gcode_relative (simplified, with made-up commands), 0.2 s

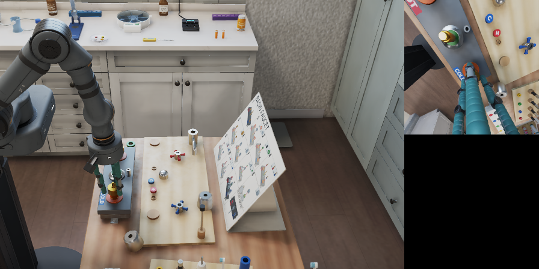R 366 -127 97, 5 2 -100, 96 27 5, 46. Base. Camera 532 -1168 1093, 9 79 -60, 100 -8 4

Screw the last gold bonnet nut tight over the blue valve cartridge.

G91 G1 X0.5 Y0.9 Z-3.1 A-0.9 B2.4 C0.0 S27.7
